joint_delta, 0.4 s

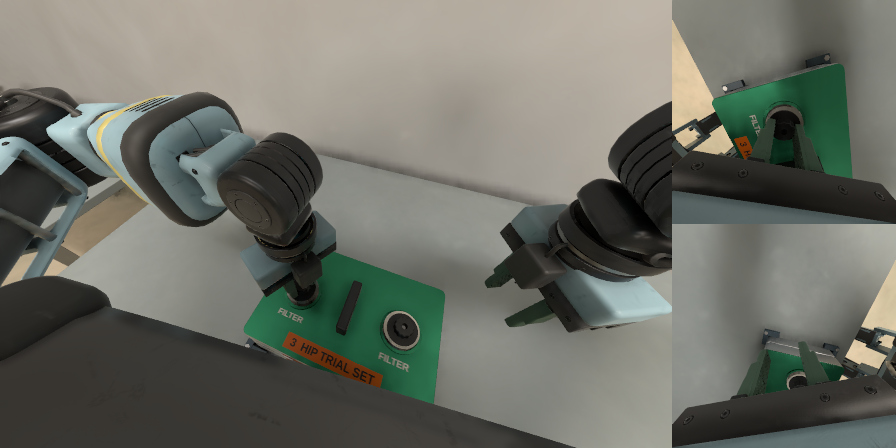R joints 118 45 -72 133 -77 103 -20, 352 -170 1001, 0 0 -100, -94 -34 0, 40. L joints 120 35 -86 135 96 -93 154, 330 112 945, -1 0 -100, 80 -60 -1, 25. Torso joints 391. Base. Camera 194 19 1288, 61 15 -78, 25 -97 0

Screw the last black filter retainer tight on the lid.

L487498513500495486228475
